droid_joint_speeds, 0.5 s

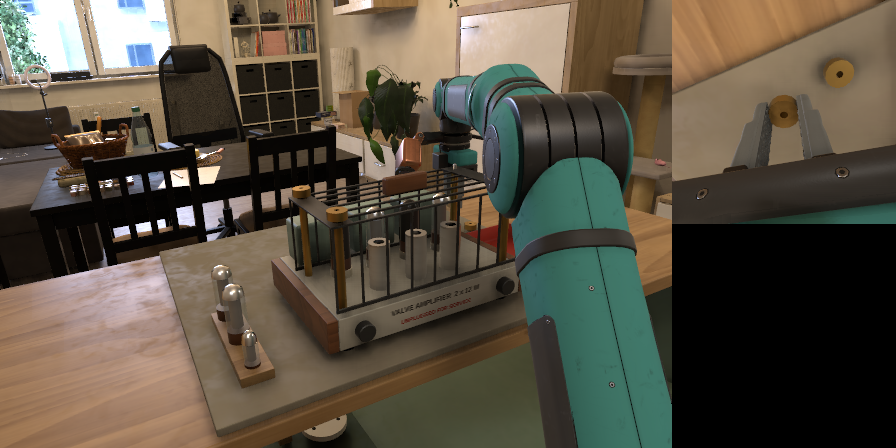R joints 51 37 58 0 85 -110, 659 -732 62, 0 0 -100, -86 51 0, 24. Camera 146 176 399, 65 -67 -35, -73 -68 -6

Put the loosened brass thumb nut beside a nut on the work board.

[0.00, 0.00, 0.07, 0.01, -0.08, 0.04, 0.89]
